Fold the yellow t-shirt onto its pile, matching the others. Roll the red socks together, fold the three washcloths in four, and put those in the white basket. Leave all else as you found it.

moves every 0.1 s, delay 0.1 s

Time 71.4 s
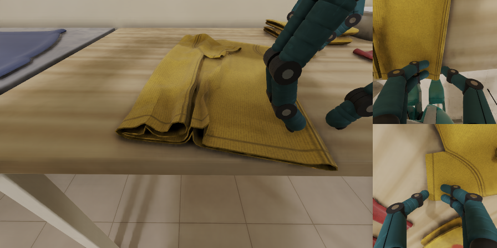C539 R561524347500600500428500569023t500480645i512519646m488519646e611458292 L526523284500600500599500483023t500521645i512481647m488481647e457459311 E500540

R500500500
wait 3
R500502500 L500502500
R500503500
R500504500 L500503500
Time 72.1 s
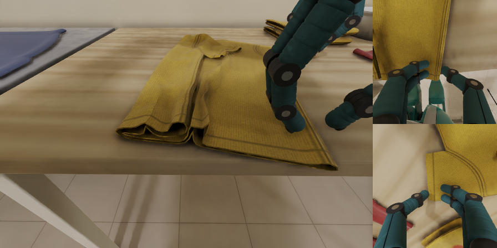C539 R561524346500600500428500570023t500480645i512519646m488519646e611458292 L526524284500600500599500483023t500521645i512481647m488481647e457459311 E500540

R500503500 L500503500
R500503500 L500503500
R500503500 L500502500
R500503500 L500502500
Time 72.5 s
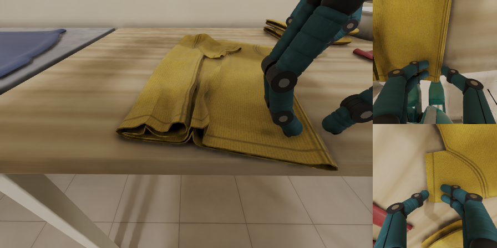C539 R561525346500600500428500570023t500480645i512519646m488519646e611459292 L526525284500600500599500483023t500521645i512481647m488481647e457460311 E500540

R500503500 L500502500
R500504500 L500502500
R500504500 L500502501
R500503500 L500503501
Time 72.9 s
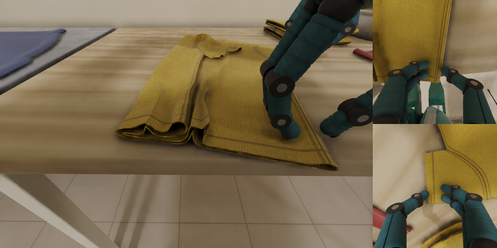C539 R561527346500600500428500570023t500480645i512519646m488519646e611459292 L526526284500600500599500483023t500521645i512481647m488481647e457461311 E500540

R500502500t500502500i500499500m500499500 L500503500t500498500i500502500m500502500
R499503501t500509497i500493498m500493498 L499502500t500493498i500506499m500506499
R499503502t500519492i500485495m500485495 L498502500t500498500i500502500m500502500
R499503502t500527486i500478491m500477491 Lt500490496i500508497m500508497
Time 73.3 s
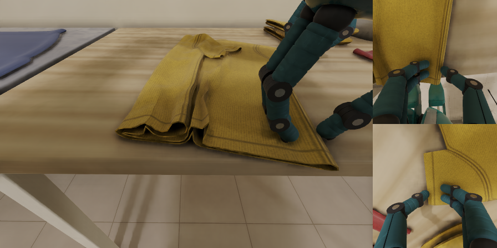C539 R561528347500600500428500570019t500482645i512518646m488518646e611460292 L526527284500600500599500483019t500519645i512482646m488482646e456461311 E500540

R499504501t500523487i500480491m500480491 L498501500t500481492i500516494m500516494
R498503501t500515492i500486494m500486494 L498501501t500473485i500522490m500522490
R498503501t500516492i500485494m500486494 L498502501t500478488i500519492m500519492
R498503501 L498502501t500482490
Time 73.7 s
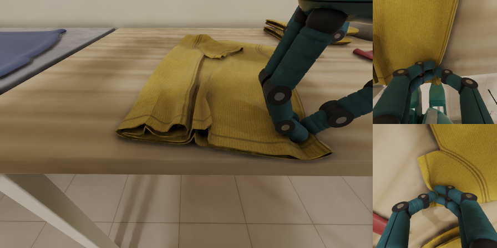C539 R560529347500600500428500570000t500495639i512507642m488506642e610461293 L525527284500600500599500483000t500506640i512493643m488493643e456461311 E500540

R498503502 L498502500t500482490i500515493
Rt500517490i500484493m500485493 L498502500t500481489i500516492m500516492
R498503502t500518490 L498503501m500517492
L498503501
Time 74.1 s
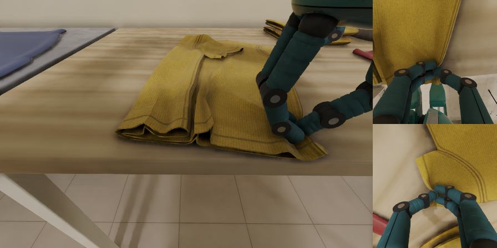C539 R560529348500600500428500570000t500495640i512507643m488506643e610461293 L525528284501600500599499483000t500505641i512494643m488493643e455462311 E500540

L498502501
R499503501i500483492m500484492
hold
hold
Rt500519489 L499503500
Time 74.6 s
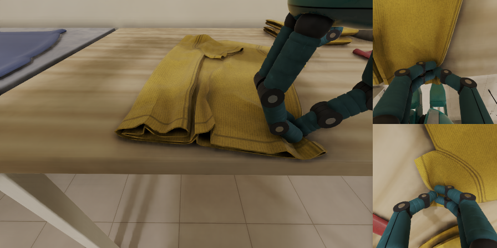C539 R559529348500600500428500570000t500496640i512507644m488506644e609461294 L524528284501600500599499483000t500505641i512494643m488494643e454462312 E500540

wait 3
R500502500 L500501500
R499500500 L501500500
R499497501 L502498500501500500500
R499494501i500482491m500483491 L504496499t500480489
R499492500500499500500 L505495498
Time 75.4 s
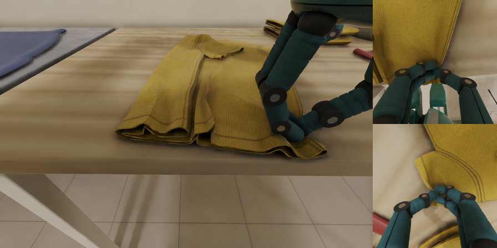C539 R559528348500600500428500570000t500496641i512507644m488506644e609460294 L525527284501600501599500483000t500505641i512494643m488494644e455461311 E500540

R499492500500498500500 L505495498i500516492
R498493500500497500500 L506496499t500482488i500517492m500514493
R498493500500497500500 L507497499t500482488i500518492
R498494501500497500500 L507497499m500512494
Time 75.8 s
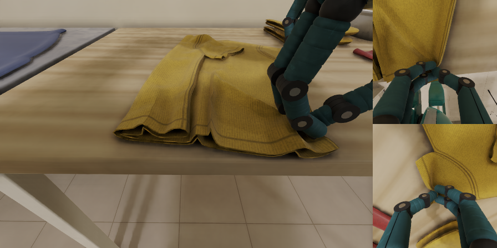C539 R559525348500600500426500568000t500496641i512507644m488506644e609460294 L527526284500600501599500483000t500503641i512494643m488499642e457460311 E500540

R498494501500496500500 L507497498t500481488
R497495500500496500500 L507498498i500518491
R497496500500497500500 L506499498m500512493
R497497501500498500500 L505500499m500513493
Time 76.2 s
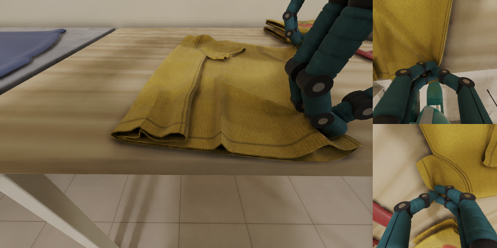C539 R557522349500600500422500563000t500496641i512507644m488506644e608458294 L530524283500600501599500483000t500502641i512494644m488500642e461460310 E500540

R498498501 L504500500
L502500500t500481488i500519490
hold
hold
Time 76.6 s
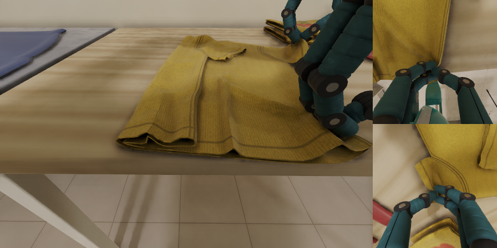C539 R557521349500600500422500562000t500496641i512507644m488506644e608458295 L532524283500600501599500483000t500502641i512494644m488500642e462460310 E500540

hold
hold
hold
hold
hold
hold
hold
hold
Rt500519488
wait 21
Ri500482491
hold
hold
hold
hold
hold
hold
hold
hold
hold
hold
hold
hold
R499498500500499500500
R498497500500498500500 L499499500
R497496500
R497496500499498500500 L499498500
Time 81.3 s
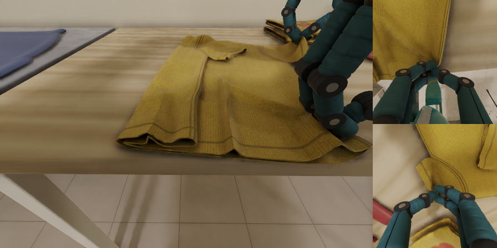C539 R556521349500600500421500561000t500496641i512507644m488506644e608458295 L531524283500600501599500483000t500502641i512494644m488500642e462460310 E500540

R496494500499497499500 L498498500
R494493501500497499500 L497497500499500499500
R493492501500496499500 L497497500
R493491500500495499500 L497497500500500499500
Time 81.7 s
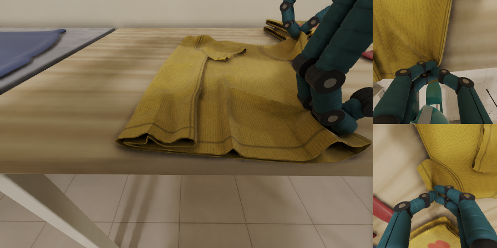C539 R555518349501600499419501558000t500496641i512507644m488506644e606457296 L531523283501600500599499483000t500502641i512494644m488500642e460459310 E500540

R491490501500494499500 L497496500500500499500
R490489501499494499500 L497496501500500499500
R489489501499494499500 L496496501500500498500
R488488501499493499500 L495496500499500498500
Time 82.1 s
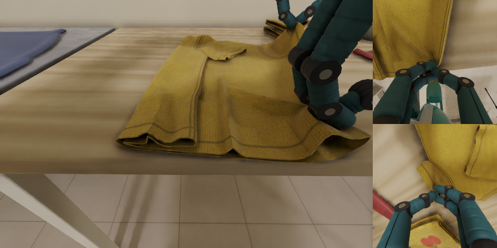C539 R551514349503600499414503551000t500496641i512507644m488506644e603456298 L529522283503600500599497483000t500502641i512494644m488500642e458459311 E500540

R488489501499492499500 L495496500
R488490502500492499500 L495496501500500499500
R489491501500493498500 L495497500500500498500
R488492501499493498500 L495497500499500498500
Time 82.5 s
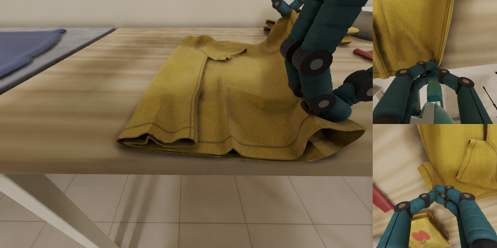C539 R546509350504600498409504541000t500496641i512507644m488506644e599454301 L527520283505600499598495483000t500502641i512494644m488500642e455458311 E500540

R488493502499492499500 L495497501499500498500
R488494501500492499500 L495498501
R488494501500493498500 L495498501500500499500
R488495501499493498500 L495498500500500498500
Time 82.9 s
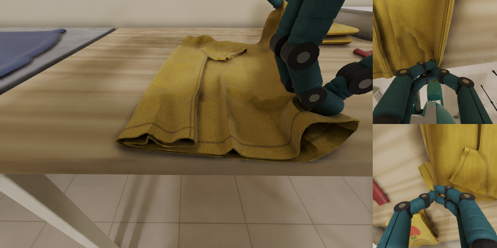C539 R540506350507600498405507530000t500496641i512507644m488506644e594453304 L525519283508600498598492483000t500502641i512494644m488500642e451458312 E500540

R489497501499492499500 L495499500
R488499501499492499500 L495500500499500498500
R488499502499493498500 L495500500499500498500
R488500502499494498500 L495500501500500498500
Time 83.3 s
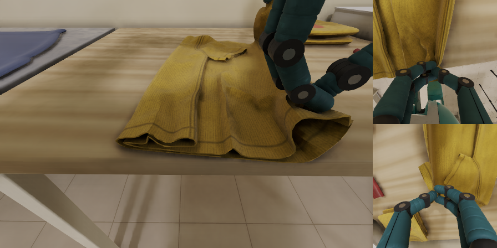C539 R535504351509600498402510517000t500496641i512507644m488506644e587452307 L523518283511599498598489483000t500502641i512494644m488500642e446459313 E500540

R488502501499494498500 L495500501500500498500
R488503501499494498500 L495501500499500498500
R487504501499495497500 L495501500499500498500
R488505502499495497500e485497505 L495501501500500497500
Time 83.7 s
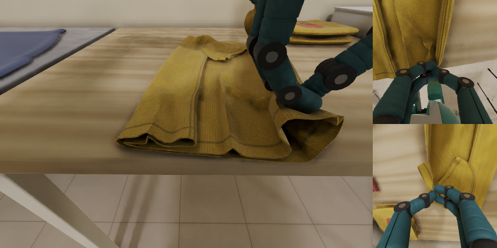C539 R530505351512599497401513509000t500496641i512507644m488506644e583453309 L521518283514599497598486483000t500502641i512494644m488500642e443460313 E500540

R488506502499494497500 L495502500500500497500
R488506501499494498500 L495502500499500498500
R488506501498495498500 L496502501499500498500
R488507501498495497500 L496502501500500498500
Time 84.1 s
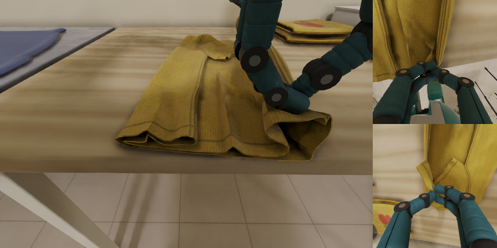C539 R525507352517599497401517501000t500496641i512507644m488506644e576452311 L519518284518598496597482483000t500502641i512494644m488500642e439461313 E500540

R488508501499494497500 L495502501500500497500
R489508502499494498500 L495502500
R489507502499495498500 L495502500500500498500
R490507501499495497500 L495503500500500498500
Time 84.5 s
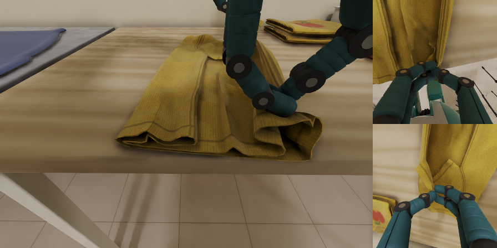C539 R520510353521598496403521492000t500496641i512507644m488506644e569454313 L517519284521598496596478483000t500502641i512494644m488500642e434463313 E500540

R490507501499495497500 L495503500499500497500
R490507501498495498500 L496502501
R490507501498496498500 L496502501500500498500
R491507501499496498500 L496503500500500498500
